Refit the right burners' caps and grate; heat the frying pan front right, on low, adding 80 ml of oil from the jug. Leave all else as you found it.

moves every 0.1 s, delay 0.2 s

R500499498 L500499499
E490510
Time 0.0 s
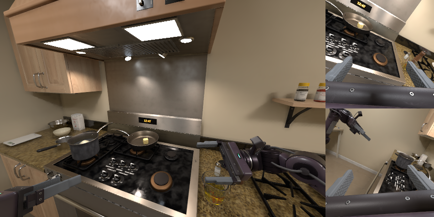C514 R533570335400507507503459591110e625591258 L431574319546529584586461467110e385615225 E497513

E464535
L500500498 E431567
E405592
E397600
E410587
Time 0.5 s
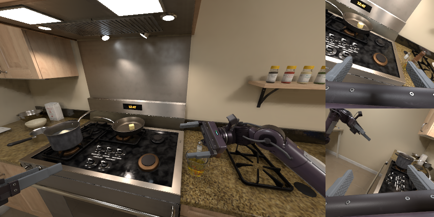C524 R513566339401507489487459590110e618587279 L416570305530529591590461482110e388611204 E487523

E441558
hold
hold
hold
hold
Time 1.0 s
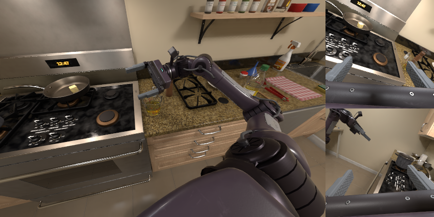C545 R472558337412507453454459579110e591579320 L394562269495529596590461517110e405604165 E465544

hold
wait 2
R501496499e499496501 L501495499e499496500
R501489499e499490501 L501489499e499489500
R501482499e499483501 L500482499e499482500
R501476498e498479502 L500476498e497476500
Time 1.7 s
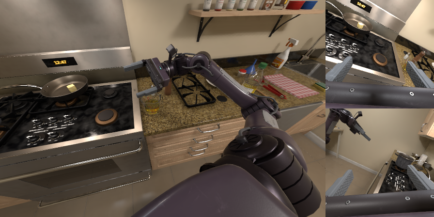C545 R471558336412507452454459579110e590580321 L394562269494529595590461518110e405604164 E465545

R501474498e498478502 L501474498e496474499
R501476499e498479502 L501476499e497476499
R501479499e499480501 L500479499e500479500
R500479499e499480501 L500479499e500479500
R500480498e499480501 L501479499e500480500
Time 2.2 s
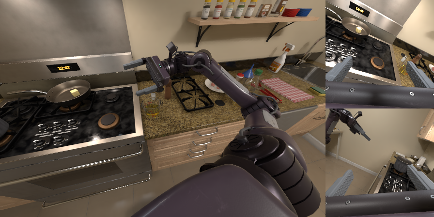C545 R471556337412507452454459579110e590580321 L394560269494529595590461518110e404603164 E465545

R501480498e499480500 L501480499e500480500
R501482498e500481500 L501482498e502482500
R501487499e500483499 L501487498e505487500
hold
hold
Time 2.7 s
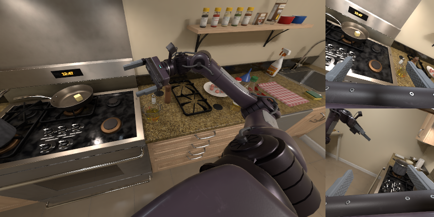C545 R471557336412507452454459579110e590580321 L394561269494529595590461518110e404603164 E465545

hold
hold
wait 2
L501499499
L502499501500501500500
L503498503501502499500
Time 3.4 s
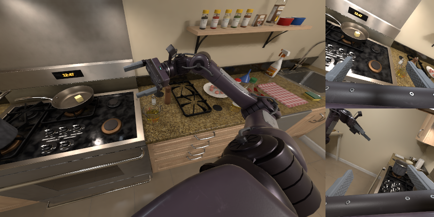C545 R471558336412507452454459579110e590579321 L394562269494529595590461518110e405603164 E465545

L504498504501504498500e497500506
L505498505501505498500e495500508
L507498507501506497500e494499509
L509498509500507497500e492498510
L509497510501508497500e492498511
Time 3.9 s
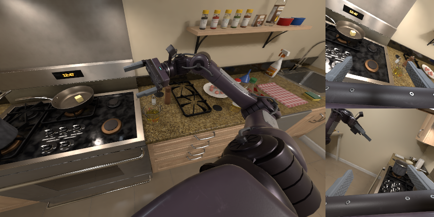C545 R471558337412507452454459579110e590579321 L395562271500528596590459512110e404604166 E465545

L511497511501509496500e491498512
L512497512500509496500e490497514
L513497513500510496500e490496515
L515497514500512495500e489496516
L516497515500512495500e488495517
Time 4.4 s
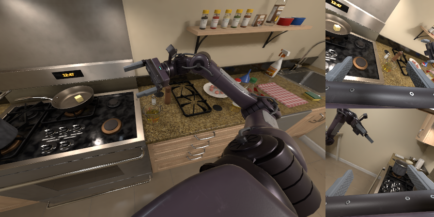C545 R471558336412507452454459579110e590579321 L400561278517527595588452498110e399603172 E465545

L516497515500512496500e488493518
L517498516499513496500e488492519
L518499516498514496500e488490520
L518500516498514497500
L518500515497513497500
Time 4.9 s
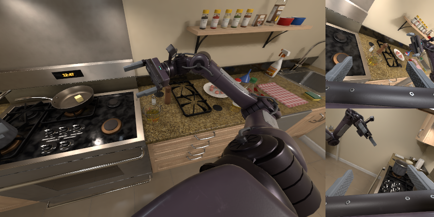C545 R471558336412507452454459579110e590579321 L409560287540526588581445479110e393599182 E465545

L517501515497512497500
L516503514496512497500e489484519
L515505514495512498500e488481518
L512507514494510499500e489479517
L510509515494508500500e490479517
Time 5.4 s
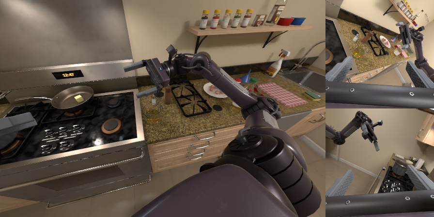C545 R471558336412507452454459579110e591579320 L418561296563528573570438463110e387592192 E465545

L508512515493505502500e491478516
L505517516492503503500e492478515
L502520516491501505500e494478513
L499524516491498507500e494476512
L495527515491496509500e495476510
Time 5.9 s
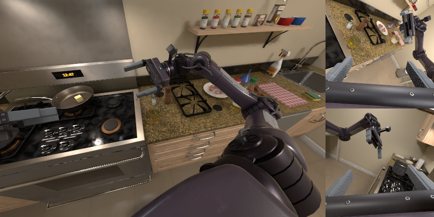C546 R471558336412507452454459579110e591579320 L423567305571537559565434463110e381580200 E465545

L490529513491495510500e496477509
L486530511491494510500e497477507
R501499498 L481530510491492511500e498477506
L476528507491492512500e499477507
L472526504492491512500e498477505
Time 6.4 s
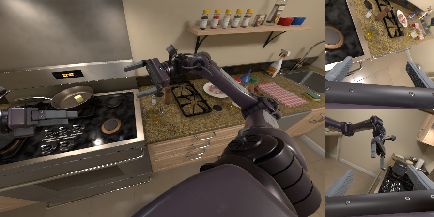C546 R471558336412507452454459579110e591579320 L419583314560558555577440479110e379568205 E465545

L469525501493491512500e499478502
L465523498493491511500e499479501
L463520495493490511500e500480500
L461517493494490512500e501482500
L460515492495491511500e502482501
